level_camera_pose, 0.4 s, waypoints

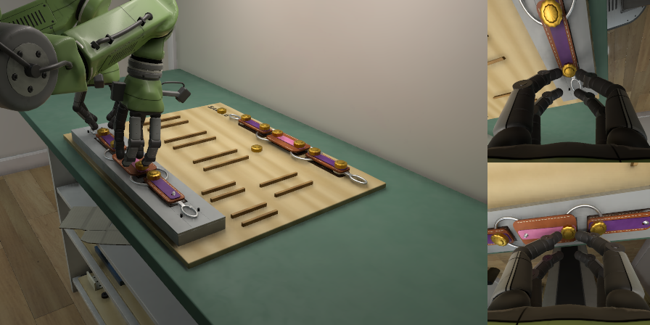R -196 367 787, -18 98 -11, 50 0 -86, 19, tips 18 -17 146, 18 18 147, -18 17 147, -18 -17 147. L -304 368 971, -3 99 11, -95 0 -31, 19, tips 18 17 146, 18 -18 147, -18 -17 147, -18 17 147. Base. Camera 442, 1 43 90, 100 -2 0
R451592447482598489550500414019t500500500i500500500m500500500r500500500 L424592493497599511405500469019t500500500i500500500m500500500r500500500 B500500500

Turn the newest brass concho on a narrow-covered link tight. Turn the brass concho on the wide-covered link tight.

R454593445497598479599500488019t500499500 L421593490489599504467500406019
